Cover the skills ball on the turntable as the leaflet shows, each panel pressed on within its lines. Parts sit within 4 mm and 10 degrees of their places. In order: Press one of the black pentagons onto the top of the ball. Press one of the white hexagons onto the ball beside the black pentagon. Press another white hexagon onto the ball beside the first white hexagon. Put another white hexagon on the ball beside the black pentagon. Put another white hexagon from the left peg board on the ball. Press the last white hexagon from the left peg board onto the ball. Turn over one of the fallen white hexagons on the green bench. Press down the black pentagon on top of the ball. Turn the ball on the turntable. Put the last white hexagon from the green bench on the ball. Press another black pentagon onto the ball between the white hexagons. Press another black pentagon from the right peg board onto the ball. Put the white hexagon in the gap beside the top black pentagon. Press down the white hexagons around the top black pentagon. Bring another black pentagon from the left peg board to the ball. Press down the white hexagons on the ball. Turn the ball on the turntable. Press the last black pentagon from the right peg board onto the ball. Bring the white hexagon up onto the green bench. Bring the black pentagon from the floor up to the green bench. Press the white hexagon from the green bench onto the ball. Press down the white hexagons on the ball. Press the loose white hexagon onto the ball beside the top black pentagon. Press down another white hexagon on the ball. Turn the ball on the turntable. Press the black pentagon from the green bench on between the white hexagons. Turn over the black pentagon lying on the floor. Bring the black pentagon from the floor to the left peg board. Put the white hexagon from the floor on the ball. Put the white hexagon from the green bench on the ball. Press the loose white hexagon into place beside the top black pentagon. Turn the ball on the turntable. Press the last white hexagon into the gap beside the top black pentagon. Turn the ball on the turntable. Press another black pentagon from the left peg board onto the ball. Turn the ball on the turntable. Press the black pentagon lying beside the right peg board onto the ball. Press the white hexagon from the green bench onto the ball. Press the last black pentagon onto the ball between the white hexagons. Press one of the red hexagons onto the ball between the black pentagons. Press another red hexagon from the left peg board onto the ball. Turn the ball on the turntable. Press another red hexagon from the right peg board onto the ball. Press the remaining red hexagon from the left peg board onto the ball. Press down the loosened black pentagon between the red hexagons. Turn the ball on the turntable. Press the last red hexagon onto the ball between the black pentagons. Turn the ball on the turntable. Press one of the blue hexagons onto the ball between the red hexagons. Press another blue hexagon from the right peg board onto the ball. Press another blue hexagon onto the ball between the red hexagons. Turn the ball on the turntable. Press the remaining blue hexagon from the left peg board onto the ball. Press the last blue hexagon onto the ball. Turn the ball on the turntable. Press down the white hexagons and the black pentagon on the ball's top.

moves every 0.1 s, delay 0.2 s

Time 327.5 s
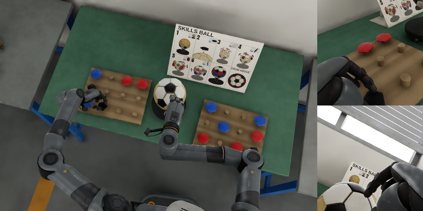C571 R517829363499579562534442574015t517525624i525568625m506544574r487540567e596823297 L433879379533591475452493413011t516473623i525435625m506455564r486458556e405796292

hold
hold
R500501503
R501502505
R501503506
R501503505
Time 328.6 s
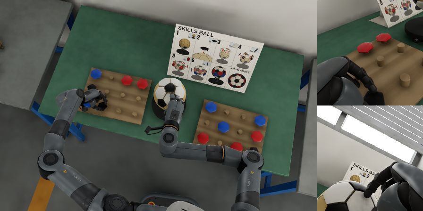C571 R517831366499578563534441573014t517525624i525567625m506544574r487540567e596824297 L433879379533591475452494413011t516473623i525435625m506455564r486458556e405796292

R500506504
hold
R500506504i500502501
Rt500501500
hold
Rt500499500i500503501
R500505503t500499500 L500499502
R500503502i500504502 L500497502t501489498i499510497
R500501501 L500497501t502484496i499515495
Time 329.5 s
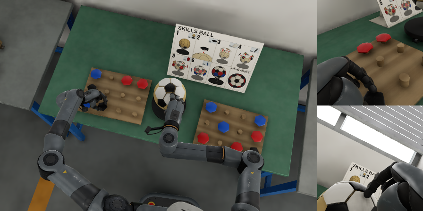C571 R517831366499577563534441573014t517525624i525567624m506544574r487540567e596824297 L433879379533591475452494413011t516473623i525435625m506455564r486458556e405796292

R500499500 L500496501t503483495i499516494
R500498498i500503500 L500495501t503483495
R500495496e501496502 L500492500
R502493494i500499499 L501489500499499499500
R505491492499501501500t500499500i500499499 L502487500498498498500
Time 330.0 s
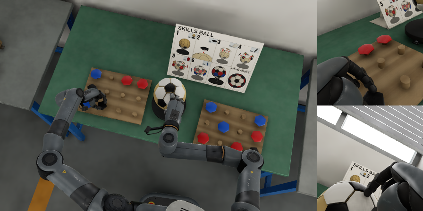C571 R517830366499578562534442574017t517524624i526570626m506544574r487540567e596824297 L433877379533591475452493413011t515472623i525435625m506455564r486458556e405795291

R509489492498502502500t500493500i500505499 L504486501497497497500
R513489492497502503500t500488500i501511500 L505485501496495496500
R518490493496503505500t500485500i501515500 L506485501494494495500
R521491493496504505500 L507485501493493494500
R523493495496503505500e515500493 L509485502493492493500
